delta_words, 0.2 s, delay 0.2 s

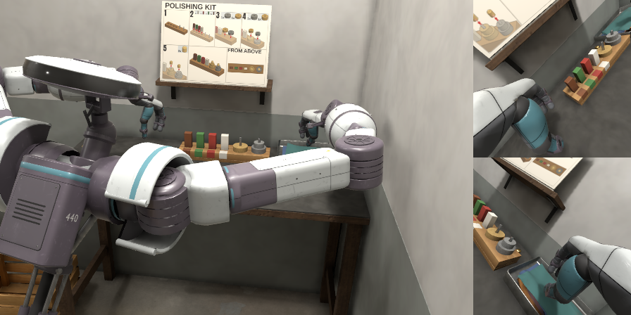R 291 659 1597, -7 92 37, -27 -38 88, 25, tips 21 35 153, 30 80 155, 5 81 154. L -314 650 1617, -6 100 3, -44 0 -90, 66, tips 21 -14 153, 30 -101 155, 6 -101 154. Base. Camera 1582, 1 43 91, 100 -3 0

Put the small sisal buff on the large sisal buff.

R right 0t500500500m501501500 L left 68 down 9 away 14 tipnear 1 cw 1 close 1t500500500i500500499m500500500 B500500500
